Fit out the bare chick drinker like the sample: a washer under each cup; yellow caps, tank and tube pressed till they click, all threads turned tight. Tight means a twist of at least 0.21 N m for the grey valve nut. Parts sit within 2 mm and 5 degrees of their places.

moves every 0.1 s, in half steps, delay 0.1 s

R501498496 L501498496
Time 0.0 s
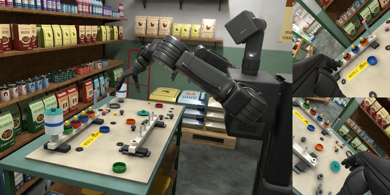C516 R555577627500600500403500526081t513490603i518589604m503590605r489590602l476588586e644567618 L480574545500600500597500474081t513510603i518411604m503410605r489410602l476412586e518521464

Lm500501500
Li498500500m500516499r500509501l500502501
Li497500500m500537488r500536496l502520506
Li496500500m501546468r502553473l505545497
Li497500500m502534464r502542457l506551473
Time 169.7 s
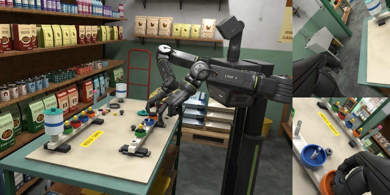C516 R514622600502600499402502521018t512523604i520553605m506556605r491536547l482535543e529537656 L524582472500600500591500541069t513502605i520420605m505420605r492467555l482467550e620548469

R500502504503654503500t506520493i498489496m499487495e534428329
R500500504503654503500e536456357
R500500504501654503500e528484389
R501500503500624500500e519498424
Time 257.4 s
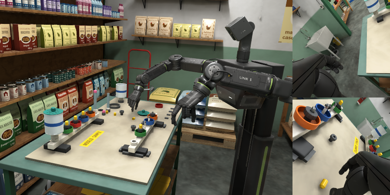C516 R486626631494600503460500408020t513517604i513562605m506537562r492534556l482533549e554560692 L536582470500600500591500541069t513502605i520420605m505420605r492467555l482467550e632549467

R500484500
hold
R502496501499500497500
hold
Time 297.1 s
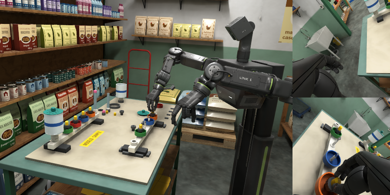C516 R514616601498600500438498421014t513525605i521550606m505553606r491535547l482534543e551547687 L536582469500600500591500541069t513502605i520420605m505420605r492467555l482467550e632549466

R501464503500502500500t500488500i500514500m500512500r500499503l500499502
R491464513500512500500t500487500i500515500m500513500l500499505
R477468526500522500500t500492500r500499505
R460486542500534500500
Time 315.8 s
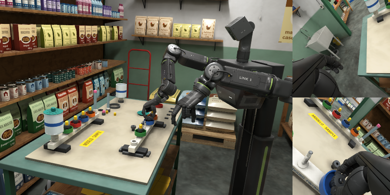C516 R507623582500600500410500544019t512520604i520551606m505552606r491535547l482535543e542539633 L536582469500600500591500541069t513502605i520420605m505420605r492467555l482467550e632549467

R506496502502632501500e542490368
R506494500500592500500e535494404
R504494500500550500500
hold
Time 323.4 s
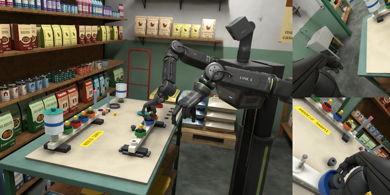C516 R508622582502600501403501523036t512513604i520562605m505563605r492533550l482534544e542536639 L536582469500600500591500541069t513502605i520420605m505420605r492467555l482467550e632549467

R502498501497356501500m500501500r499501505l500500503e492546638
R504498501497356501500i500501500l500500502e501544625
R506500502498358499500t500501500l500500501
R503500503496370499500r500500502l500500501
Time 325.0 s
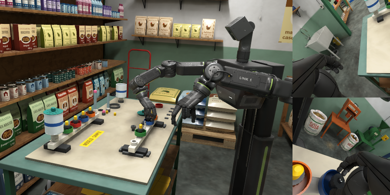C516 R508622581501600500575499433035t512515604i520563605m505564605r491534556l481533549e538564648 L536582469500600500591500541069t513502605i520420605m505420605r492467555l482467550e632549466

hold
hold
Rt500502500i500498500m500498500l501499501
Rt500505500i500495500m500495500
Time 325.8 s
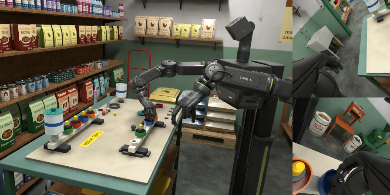C516 R508622582500600501575501434025t512519605i520556605m505557605r491534556l482533550e538564648 L536582469500600500591500541069t513502605i520420605m505420605r492467555l482467550e632549466

R501498503500544500500i500494500m500495500
R499498502499586502500i500499500m500495500e506482578
R500498504499620502500t501506499i499497499m500498499
R500498504497636501500t501515497i498493498m500495497r500500498l500500498e517440590
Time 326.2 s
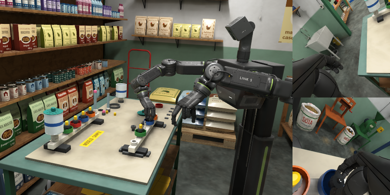C516 R508622581499600502547502412023t512518604i520554606m505553606r491534556l482533550e539561657 L536582469500600500591500541069t513502605i520420605m505420605r492467555l482467550e632549466

R501498503497636501500t502522494i498489496m499491495
R502498501496630500500t503521494i498488496m499489495r500500497l501500498
R502496501496610500500l501501498e519364469
R502496501494588500500r500500498
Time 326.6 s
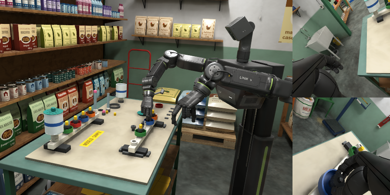C516 R508623581499600502477502403020t512520604i520553605m504552605r491534553l483533547e541545663 L536582470500600500591500541069t513502605i520420605m505420605r492467555l482467550e632549467

R501496503496568500500m500492496r500500498l500500498e525374409
R503496503498558499500t504522493r500500498l500500498
R504496501500554500500
R504498501500564500500t503519495i499490497m500493497r500500498l500500498e488540530
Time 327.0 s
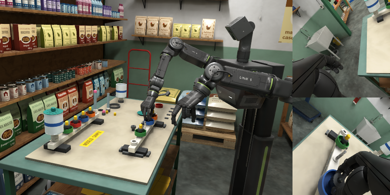C516 R508623582500600501444501417020t511521604i520553605m504553605r492534551l482533545e545529652 L536582469500600500591500541069t513502605i520420605m505420605r492467555l482467550e632549467

R502498501499590502500t504521494i499489496m500491496r500501498l500501498e475590553
R499496504499618504500r500501498e473596526
R498494506499638504500m500489495r500501498
R499496504499644504500l500501499e483536427
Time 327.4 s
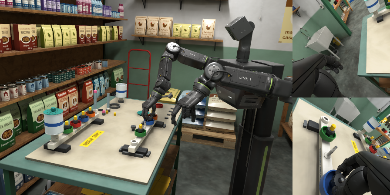C516 R508623582501600501409501459019t511521604i521552605m504554605r492534548l482534543e541542657 L536582470500600500591500541069t513502605i520420605m505420605r492467555l482467550e632549466

R500496504499646504500e493502390
R500496504501646503500e504482367
R502496505501646503500e519468351
R502496505501646503500m500490496r500501499e529472353
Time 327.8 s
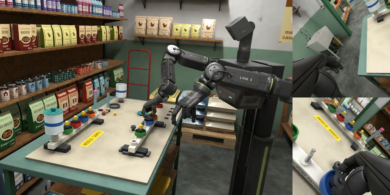C516 R508623582501600500407501537019t511521604i521552605m504553605r492535547l482535542e541540638 L536582469500600500591500541069t513502605i520420605m505420605r492467555l482467550e632549467

R502496505504646501500e541478351
R502496505502628501500e545486367
R503494503502588501500
hold
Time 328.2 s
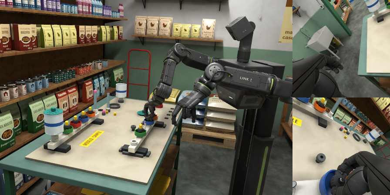C516 R508623582500600500454500589019t511520604i521552605m505553605r492536547l482535542e547537618 L536582469500600500591500541069t513502605i520420605m505420605r492467555l482467550e632549467

hold
Rt505519494i498492497m500491496r500501500
Rt505521493
Rt505519495m500492497
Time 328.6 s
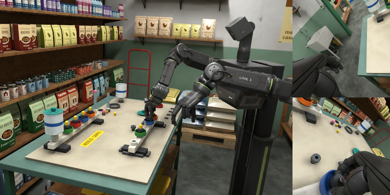C516 R508623582500600501461499592019t511520604i521552605m505553605r492536547l482535542e548537616 L536582469500600500591500541069t513502605i520420605m505420605r492467555l482467550e632549467

Rt502508499i499497499m500496499
R503496503498496499500t499500500i501500500m499500500r500499500
R503498503499464497500t499499500i500501500m500501500e487500527
R503498503499422497500t500499500i500502500m500502500e481488559
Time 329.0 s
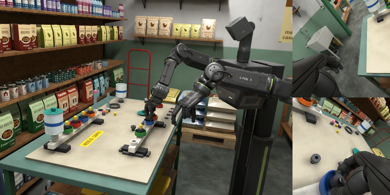C516 R508622582500600500457500590023t511518605i521553605m504554605r492536547l482535542e547536617 L536582469500600500591500541069t513502605i520420605m505420605r492467555l482467550e632549467

R501498503500384500500t500498500i500502500m500503500e478482586
R502500501498366499500t500497500i500505500m500505500e472496611
R504500500498358499500t501495499i500508500m500507500r500500501l500499501e466524637
R505500498498356499500t501497500i499507500r500499505l500498504e469540651
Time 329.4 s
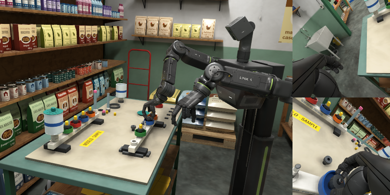C516 R508623582501600501410501544032t511514605i521558605m505560605r492535547l482535543e543535633 L536582469500600500591500541069t513502605i520420605m505420605r492467555l482467550e632549467

R503498499497356501500t501500500i499505500r500499504l500499503e481542645
R503498499497356501500t501502500m501501500l501499505e493538635
R504498501499356502500m501501500r500498503e503536621
R506498502500356500500l501500503e506536601
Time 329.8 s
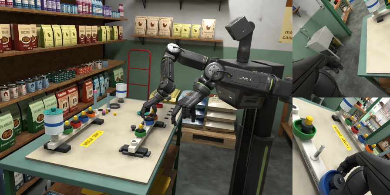C516 R508623582501600501406501466036t512515604i520563605m505563605r492534552l482533548e541541655 L536582469500600500591500541069t513502605i520420605m505420605r492467555l482467550e632549467

R503498503497368501500r500499502
R501498503496382500500r500500501l500500501
R497496501496396500500e501528526
R496496500496400500500r500501501
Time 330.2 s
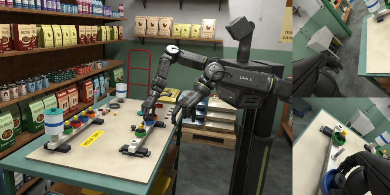C516 R508623582501600502450502414036t512515604i520563605m506563605r492533554l482533550e542543664 L536582469500600500591500541069t513502605i520420605m505420605r492467555l482467550e632549467

R498496499496398500500
R501498503496388500500
R505498504496376499500r500500501
R506498502496364499500e485572432
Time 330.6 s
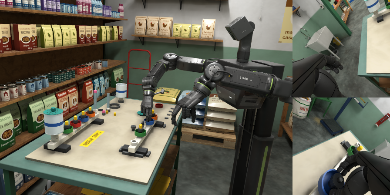C516 R508622582500600502506502400036t512515604i520563605m506563605r492533555l482533550e541559666 L536582470500600500591500541069t513502605i520420605m505420605r492467555l482467550e632549467

R508498501496358499500
R507498498496368499500e487518384
R506498500498408499500
hold
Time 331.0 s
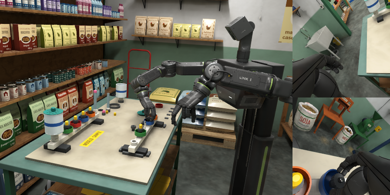C516 R508623582501600500570499429036t512515604i520563605m506563605r492533555l482533550e538565650 L536582469500600500591500541069t513502605i520420605m505420605r492467555l482467550e632549466

hold
hold
hold
Rt500501500i500499500m500498500
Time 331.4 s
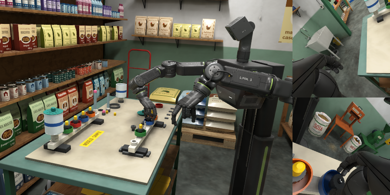C516 R509622582500600500575500434036t512515604i520563605m506563605r492533555l482533550e538564648 L536582470500600500591500541069t513502605i520420605m505420605r492467555l482467550e632549466

Rt500505500i500495500m500495500
Rm500495500
Rt500505500i500496500m500495500
R501498503499502502500t500504500i500496500m500494500
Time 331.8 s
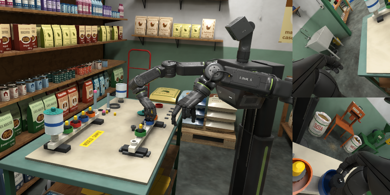C516 R508622582500600500575500434027t513519605i520558605m506558605r492533555l482533550e538564648 L536582469500600500591500541069t513502605i520420605m505420605r492467555l482467550e632549466

R501498503499510502500t500499500i500496500m500494500
R501500503500544500500i500496500m500497500
R501500503500586500500i500496500m500500499e508480578
R500500504500620500500i500495500
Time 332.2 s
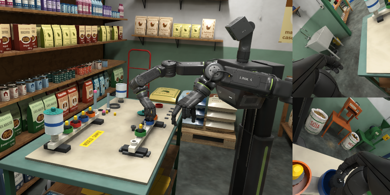C516 R508623581500600501562501421024t512518605i520554605m506554606r492533556l482533550e538563653 L536582469500600500591500541069t513502605i520420605m505420605r492467555l482467550e632549466

R500498504497634501500t501507499i499498499m500496499e518440593
R501496503496634500500t501515497i499494498m499491498r500500498l500500498
R500496500496626500500t502522493i498490496m499487495r500500497
R500496500496610500500t502521493i498489496m499487494l501500498e515370472
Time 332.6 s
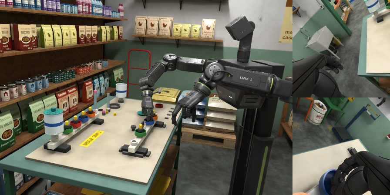C516 R508623582500600502493502400020t513521604i520554605m505554606r492533554l482533548e541552665 L536582469500600500591500541069t513502605i520420605m505420605r492467555l482467550e632549466

R500496500496588500500t501522493i498489496m499487494r500500498l501500498
R501496503496570500500i498490497m500488495r500500498e525366407
R500496504498560499500r500500498l500500498
R502496505500556500500r500500498l500500498
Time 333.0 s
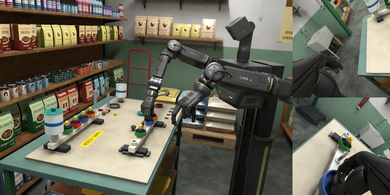C516 R508623581500600500451500413019t513521604i520552605m506553605r492533551l483533546e544531654 L536582469500600500591500541069t513502605i520420605m505420605r492467555l482467550e631549467

R503498503500564500500t501521493i499492497r500500498e490536526
R500498504499590502500t501516495i499494498m499490496r500500498l500500498e477584549
R498496506497618503500t503518495i499493498m499488496
R498496506497638503500t504519494i498492497m499487495r499501499l500501499
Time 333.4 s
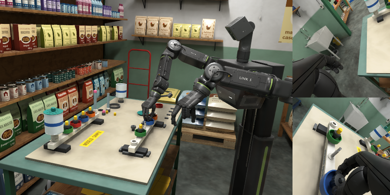C516 R508623582501600501418501442020t512522604i520553605m506555606r492533549l482533544e542539658 L536582470500600500591500541069t513502605i520420605m505420605r492467555l482467550e632549466

R498496506499644504500t503521493i498490497m499485494e485530423
R500496504499644502500m498486494e494500388
R500496504499644502500r500501499l500501499e504484373
R502496505502644501500t502522493m499487494e518472355
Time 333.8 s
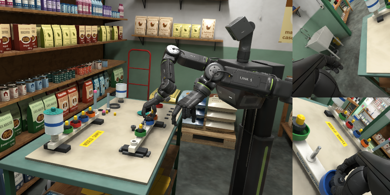C516 R508623582500600500402500518019t513521604i520552605m505553606r491534548l482534543e540541644 L536582469500600500591500541069t513502605i520420605m505420605r492467555l482467550e632549467

R502496507502646501500e529472353
R503496508502644501500e540476352
R502496505501628503500e543486371
R503494503499586502500
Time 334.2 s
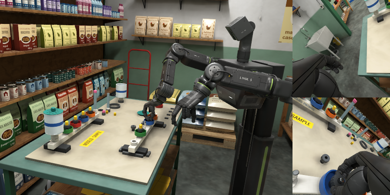C516 R508623582500600501444500583019t514520604i520552605m506553605r492535547l482535543e545537622 L536582469500600500591500541069t513502605i520420605m505420605r492467555l482467550e632549467

Rt500523493r500501500
Rt500521493i499492497m499489495
Rt500516495i499495498m499491496r500501499
Rt501519495i499494498m499490496
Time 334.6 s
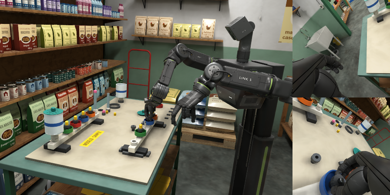C516 R508623582500600500461500592019t512520604i520552605m505553606r492535547l482535543e547537617 L535582470500600500591500541069t513502605i520420605m505420605r492467555l482467550e632549467

Rt501518495i499495498m499491496
Rt500507498i500498499m500496498
R503498503500496500500t500499500i500499500m501500500r500500501
R502498505500464500500t500499500i500501500m501501500e491498524
R501498503500422500500t500499500i500502500m500501500e483490556
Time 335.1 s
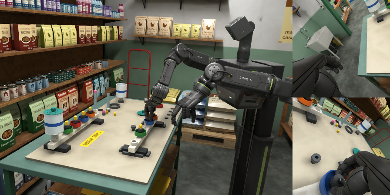C516 R508623582500600500459500591022t512519604i521553605m506554606r492536547l482535543e547537617 L536582469500600500591500541069t513502605i520420605m505420605r492467555l482467550e632549467

R501498503500384500500t500498500i500502500m500502500e478484584
R502498501500364500500t499497499i500505500m500505499e472496611
R503498499500358500500t499495499i500508500m500509499r500498502l500500502e466524637
R503498497498356499500t500497500m500507500r500497503l501498503e471538647
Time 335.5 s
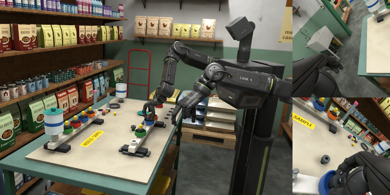C516 R507623583500600501415500552029t513515604i521557605m506558605r492535548l482535543e543535633 L536582469500600500591500541069t513502605i520420605m505420605r492467555l482467550e632549467

R501498498497356501500t500500501i499505500r500499505l500498505e482540647
R503498499497354501500r500500504l500499502e495534635
R504498500497354501500t500502500l500500501e503534621
R506498500500356500500r500500502l500500501e507534604
